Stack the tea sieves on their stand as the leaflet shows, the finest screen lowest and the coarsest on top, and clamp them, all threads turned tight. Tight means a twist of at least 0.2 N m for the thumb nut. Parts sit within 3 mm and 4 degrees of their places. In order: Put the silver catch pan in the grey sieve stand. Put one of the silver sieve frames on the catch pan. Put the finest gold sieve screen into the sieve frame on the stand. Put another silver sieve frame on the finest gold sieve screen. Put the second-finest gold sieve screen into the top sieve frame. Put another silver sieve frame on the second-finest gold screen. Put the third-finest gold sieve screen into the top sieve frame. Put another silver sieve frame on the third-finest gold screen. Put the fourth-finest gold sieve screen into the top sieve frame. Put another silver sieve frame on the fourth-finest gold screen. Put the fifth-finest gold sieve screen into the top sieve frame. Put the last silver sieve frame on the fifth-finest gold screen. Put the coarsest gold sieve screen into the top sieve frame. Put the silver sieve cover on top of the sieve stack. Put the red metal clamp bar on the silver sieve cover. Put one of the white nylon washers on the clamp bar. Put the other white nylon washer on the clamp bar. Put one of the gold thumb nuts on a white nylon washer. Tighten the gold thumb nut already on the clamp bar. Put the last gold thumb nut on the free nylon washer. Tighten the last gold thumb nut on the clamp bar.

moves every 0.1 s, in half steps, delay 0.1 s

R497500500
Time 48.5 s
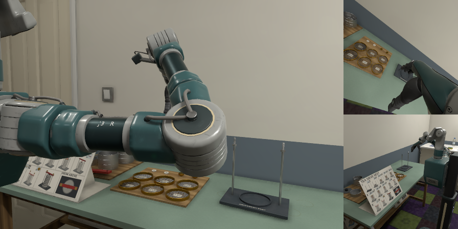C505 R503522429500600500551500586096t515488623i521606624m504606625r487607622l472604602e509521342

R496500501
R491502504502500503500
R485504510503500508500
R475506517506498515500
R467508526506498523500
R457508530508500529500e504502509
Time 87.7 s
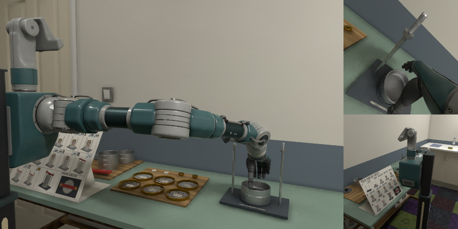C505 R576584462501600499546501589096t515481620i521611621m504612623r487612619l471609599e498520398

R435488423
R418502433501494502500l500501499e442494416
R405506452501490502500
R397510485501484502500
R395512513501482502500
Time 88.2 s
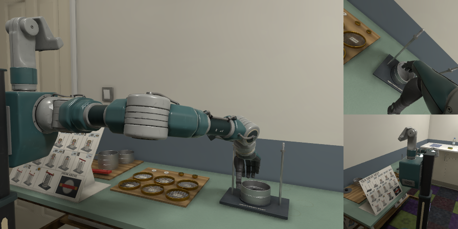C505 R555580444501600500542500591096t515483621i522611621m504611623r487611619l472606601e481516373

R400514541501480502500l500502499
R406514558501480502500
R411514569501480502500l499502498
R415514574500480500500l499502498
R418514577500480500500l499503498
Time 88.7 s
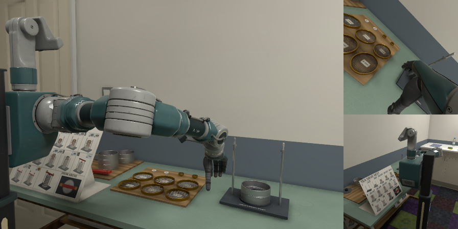C505 R533583455500600500527500596096t515484621i522611621m504611623r487611619l472607600e478514370

R419514579500480500500
R419512577501480502500
R419512577501480502500l500500499
R419512577500482500500
R418514575500482500500e538510550
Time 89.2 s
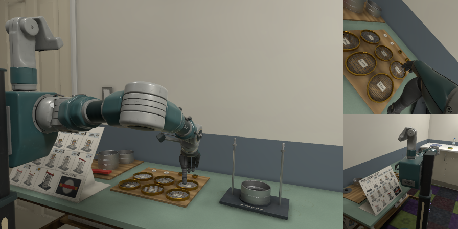C505 R512586475500600500509500600096t515483621i522611621m504611623r487611619l472609599e485511378

R418514575500480500500l499503498e540518554
R418512575500480500500e541524558
R418512575500480500500
R419512577501480502500l500501499
R418514575501480502500
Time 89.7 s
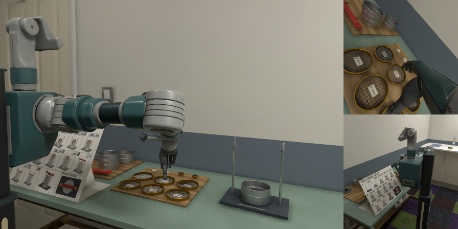C505 R491589495500600500491500600096t515483621i522611621m504611623r487611619l471609599e495515393

R417514573500480500500l501500500
R420512570502482499500l500501499
R429510565500484500500
R444508551500486500500
R460506537500490500500
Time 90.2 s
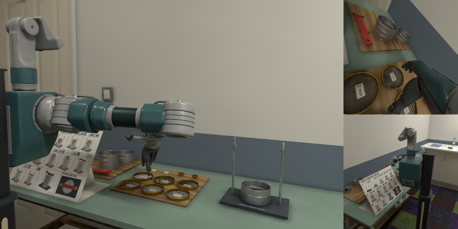C505 R469592515500600499473501596096t515483621i522611621m504611623r487611619l472608599e504525419

R479504518
hold
R497502499502500499500
hold
hold
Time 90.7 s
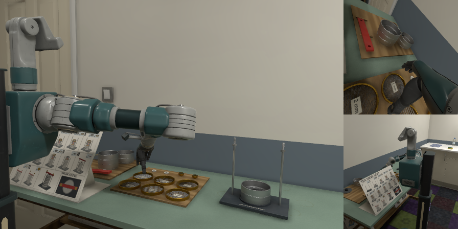C505 R465593519500600500470500595096t515483621i522611621m504611623r487611619l472609599e505526422

R499500498
hold
hold
R497514499503500501500
R499526498
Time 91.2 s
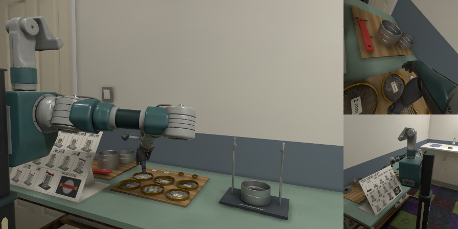C505 R465593519500600500470500595096t515483621i522611621m504611623r487611619l472609599e505526422

R499536498503500501500
R497536499t500503502i500498502m500497502r500498501l500497502
R497534499502500499500t500505503i500495503m500495503r500496502l500495503
R497528499t500506502i500493503m500495502r500496502l500496503
R498518501t500506502i499493503m500494501r500497502
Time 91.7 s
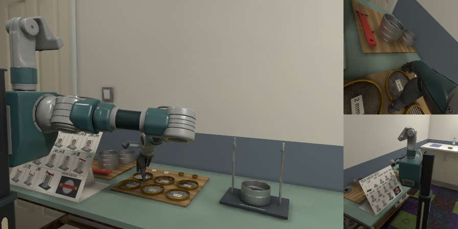C505 R465602519499600502470497595096t515488623i521606624m504606625r487608621l472605602e505527423

R497508499m500495500r500497501l500498501
Ri500497501m500495500r500494500l500497502
Ri500497500m500495500
Rm500495500r500495500l500500501
Ri500501499m500495500r500494500l500498501
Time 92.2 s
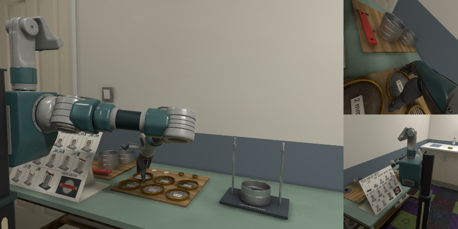C505 R465602519499600502470498595096t514488623i521598627m504600625r487600621l472602604e505528424

Rt501500500i500506498m500494500r500494500l500496502
Rm500494500r500495500l500495502
Rt501506501i500503499m500499500r500499500l500498501
Rt501518504i500496501m500497500r500501500
Rt501530505i500490502m500494501
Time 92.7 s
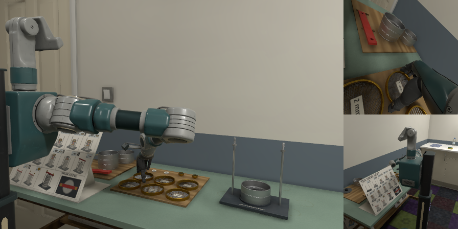C505 R465602519499600502470498595095t514488623i521598627m504597625r487595621l472595607e505528424

Rt501533505i500490502m500492501
Rt501534504i500489501m500488500r500499500l500499500
Ri499488502r500497500l500497501
Ri499488501l500498501
Rr500495501
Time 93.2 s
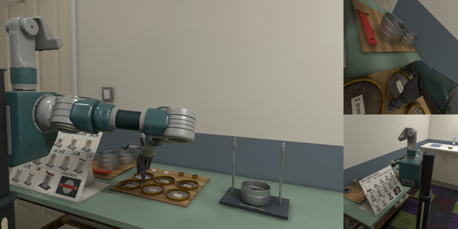C505 R465602519500600502470498595091t514490624i521596627m504596625r487594621l472594607e505528423

hold
hold
R500494500
R501480497t501533504r501498500
R511462488503504501500
R526454472500508500500
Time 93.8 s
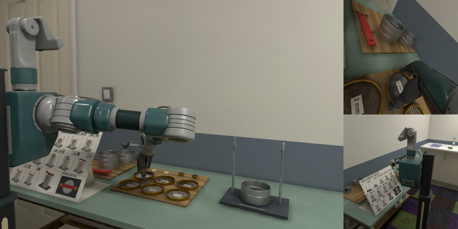C505 R466598518499600503471497596090t515490624i521595627m504596625r487594622l472594608e504526421

R550464449500512500500
R568480434500516500500
R578488425500520500500e471466410
R578490425500520500500e466470412
R578490425499520498500
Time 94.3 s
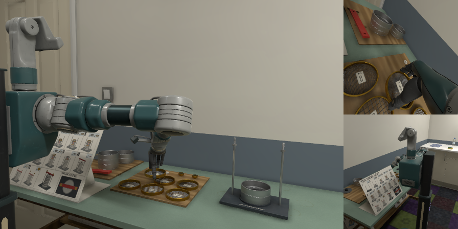C505 R484592501499600503485497599091t515490624i521595627m504596625r487594622l472594608e498517399

R580490424497520499500t499533504r500497500
R580490424498520501500
R580490424500520500500
R578490425499520498500e460488444
R578490425497520499500e462498450
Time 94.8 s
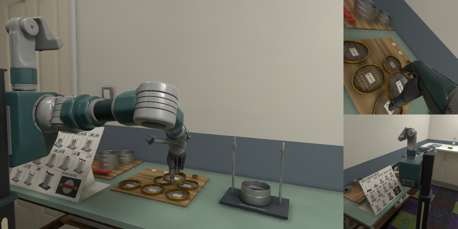C505 R505589481500600502504498600091t514490624i521595627m503596625r487594622l472594608e488511382

R580490424498520501500
R580490424498520501500
R578488427499518498500
R578490427499518498500
R580490426498520501500
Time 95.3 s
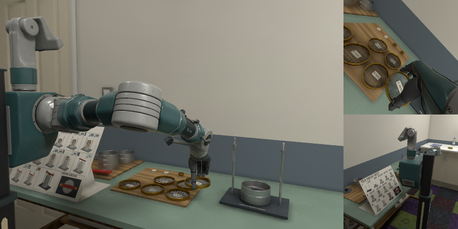C505 R524586463500600502519498598091t514490624i521595627m503596625r487594622l472594608e481511374

R581490428498520501500
R585488435497520499500
R591490445499520498500
R599490468500520500500
R602490495500518500500
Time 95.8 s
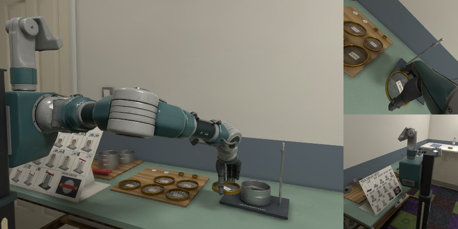C505 R547583446500600501537499593091t514490624i521595627m503596625r487594622l472594608e479514372

R598492527497514499500
R590494554497510499500
R575498571499506498500
R558500575
R537498559499502498500
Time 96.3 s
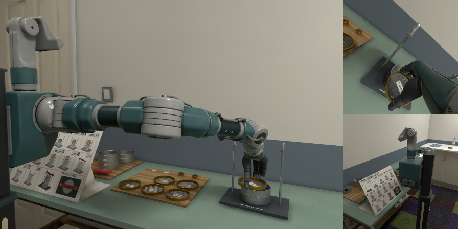C505 R573582458499600500546500589091t514490624i521595627m503596625r487594622l472594608e495519393

R520500540
R510500522
R505500513
R501500508
R500500506
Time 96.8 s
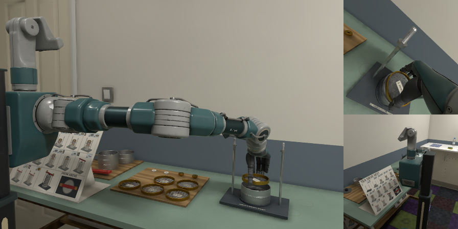C505 R576581464500600500546500589091t514490624i521595627m503596625r487594622l472594608e498520399

hold
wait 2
Rt499532504i499490501m502489500
hold
hold
R500510500503500501500
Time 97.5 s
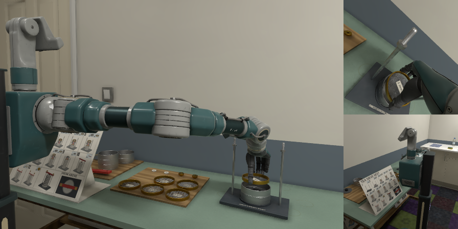C505 R577581465500600500546500589091t514490624i521595627m504596626r487594622l472594608e499520400

R501520497
R501522497503500501500
R499516498503500501500
R498514501
R498512501
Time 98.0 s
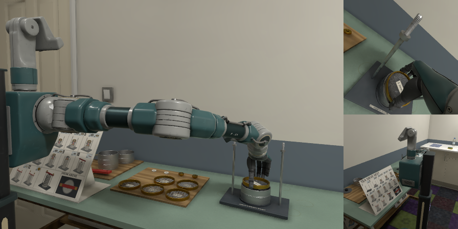C505 R577586464499600502546499589091t514490624i521595627m504596626r487594622l472594608e499521401

hold
hold
Rt501532504i499490501
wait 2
R498502501t500516503i499495501m500494500r500498500
Rt499500500i500501500m500499500r500500501
Rt500499500m500501500r500501500l500501500
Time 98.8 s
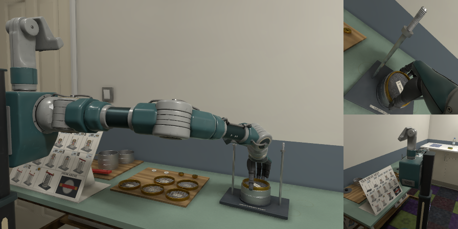C505 R577587465499600502546498589092t514489623i521595627m504596625r487594622l472594608e499521401

Rt500499500i500502500m500502500r500502500l500502499
Ri500502499m500503500r500503500l500503499
Rt500498499i500503499m500503500r500503500l500504498
Ri500506498m500503500r500503500
Rl500502499
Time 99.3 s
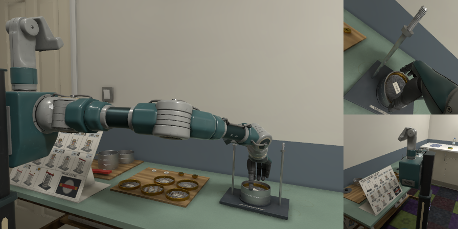C505 R577587465499600502546498589096t514487622i521596627m504600625r487598622l473596606e499521401

Ri500507497
Ri500505498
Ri500504499m500501500r500501500l500501500
Rt500501501i500505499m500505500r500506500l500505498
Rt501501501r500508499l500507496
Ri500504499
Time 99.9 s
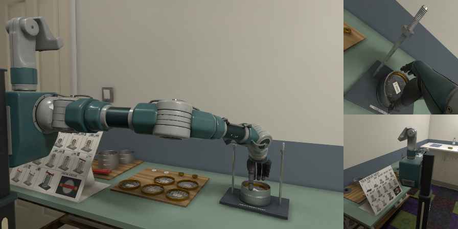C505 R577587465499600502546499589096t514486622i521601626m504605626r487604622l472602604e499521401

R497496499t501498499i500507497m500504498r501506498l500505497
R497478499t500492496i500512494m500509495r501509495l500508495
R500458500t500492495l500507495
R506436506497500499500r500505497
R514426523495500498500t501498499
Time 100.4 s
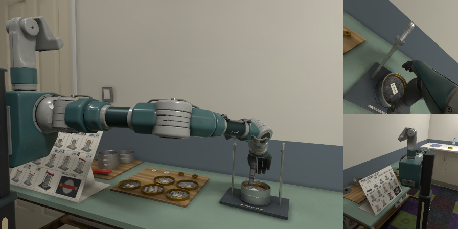C505 R578581465499600502546499589096t515479618i521613620m504614621r488615617l472611598e499521400

R518444559497498499500t499500500
R513470593500496500500t500500499
R493486608500492500500t501500500
R469490606499486498500t501500500
R441496594499482498500
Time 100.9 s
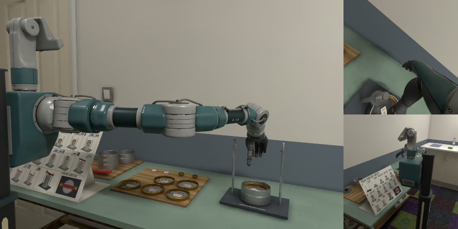C505 R580570485499600500542500591096t516478618i521614619m504615621r488616616l472612597e503522414

R422502582500478500500
R409506567500476500500t499500500
R403510561502476499500
R399512558502476499500
R399510558500476500500
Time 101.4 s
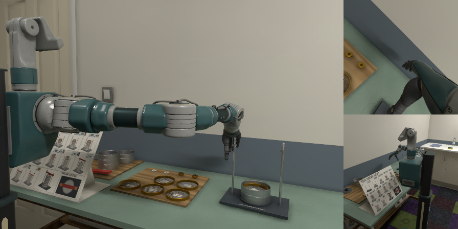C505 R556572506501600500521500598096t515479618i521614619m504615621r488616616l472612597e504522416

R400510560501476502500
R400512560501476502500
R400512560500476500500
R401510557500474500500
R401510557500474500500
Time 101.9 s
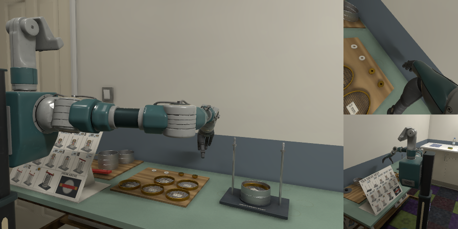C505 R530574522500600500499500600096t515479618i521614619m504615621r488616616l472612597e504523420

R401512557500476500500
R400512560501476502500
R400510560501476502500e505500551
R399510558500476500500e502498556
R401508557502476499500e500502561
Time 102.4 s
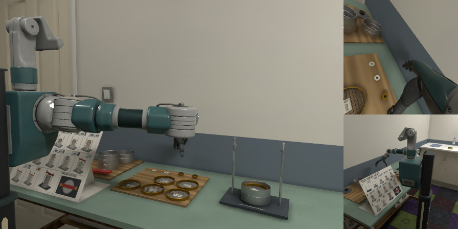C505 R504577537500600500476500597096t515479618i521614619m504615621r488616616l472612597e505525433

R401512557500476500500e497508565
R401512557500476500500e494508568
R399512558500476500500e489512573
R399510558500476500500e486512575
R401510557501476502500e482508576
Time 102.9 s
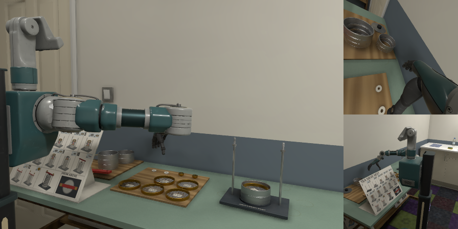C505 R478580553500600499455501590096t515479618i521614619m504615621r488616616l472612597e503527452

R401510557503476501500
R401510557502476499500
R401512557500476500500
R401512557500476500500
R401512557502476499500e452510582
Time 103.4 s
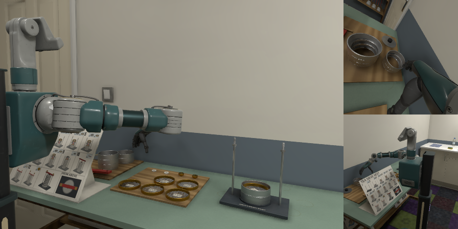C505 R455582567500600499438500579096t515479618i521614619m504615621r488616616l472612597e497530469

R404510554502476499500e448508577
R413508549502480499500e447506573
R433508538500484500500
R454504526500490500500
R477502512
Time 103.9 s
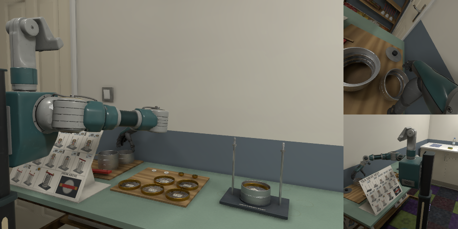C505 R434585580500600499425500566096t515479618i521614619m504615621r488616616l472612597e484532489

R490502501502498499500
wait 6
R499502498
hold
hold
R497502499
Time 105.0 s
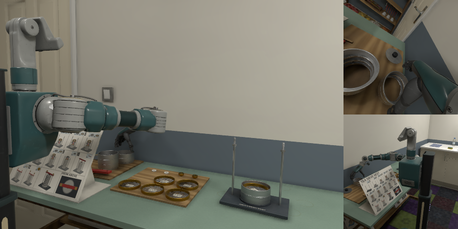C505 R432585581500600500424500565096t515479618i521614619m504615621r488616616l472612597e482533491

R498518501
R500534500t500504502i500496502m500497502r500498502l500498502
R500542500t500506503i500494503m500495503r500496503l500496503
R498536501t500506503i500494503m500495503r500495503
R497522499i500496503m500494503r500494503l500495504
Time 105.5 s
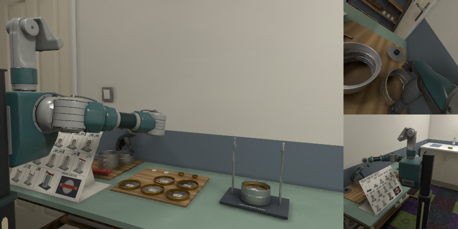C505 R433593581500600500424500565096t515484621i521609622m504610623r488612619l472609599e481537491

R497508499t500503502i500496502m500494502r500494503l500494504
Ri500498501m500495501r500495502l500494504
Rt500504502i500501500m500495501r500495501l500496502
Rt500507502i500498501m500498500r500495500
Rt501521505i500489504m500495501
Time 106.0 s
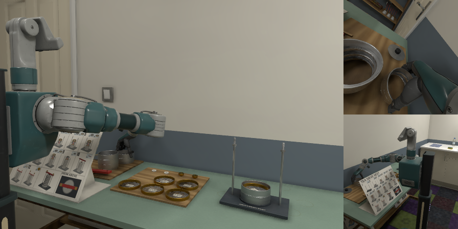C505 R433593581500600500424500565096t515486622i521609623m504605625r488604622l472601604e481537491

Rt501534504i500480505m500490501
Rt501538503i499478504m500488501r500495501
Rt501539503i499477505m500484500r500493501l500499501
Rt500538503i499477505l500497502
hold
hold
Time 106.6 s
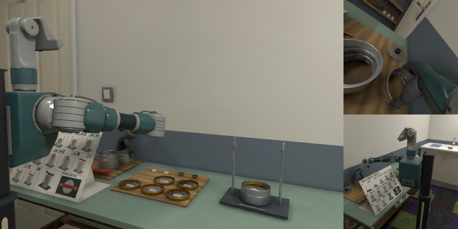C505 R433593581500600500424500565096t515489623i521606624m504605625r487602622l472599605e481537491

R497504499500500500500
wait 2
R499490498
R501474497
R517458488500504500500
R536454475500510500500e533472467
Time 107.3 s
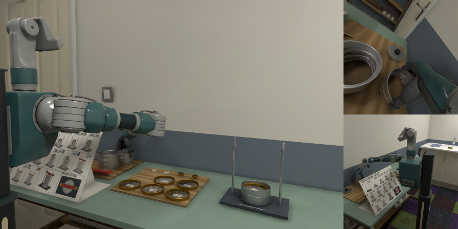C505 R433590581500600500424500565096t515489623i521606624m504604625r487602622l472598606e482535490

R564466459500516500500t499540504i499478505m501485501r502494501e549472445
R583482446500522500500e557482425
R594490440500524500500e556488417
R593492438500524500500e550486417
R594492440500524500500
